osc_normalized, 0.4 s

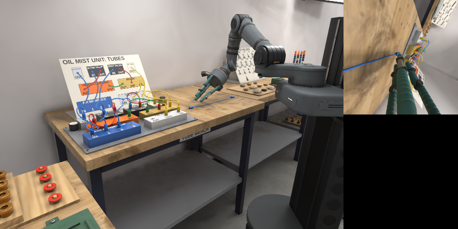R 500 -185 872, 62 60 -50, -44 80 41, 28. Base. Camera 566 995 1184, 6 -94 -33, -100 -7 0

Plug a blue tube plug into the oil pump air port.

[-0.015, -0.020, -0.034, 0.030, 0.016, -0.044, 0.56, 0.000, 0.000, 0.000]
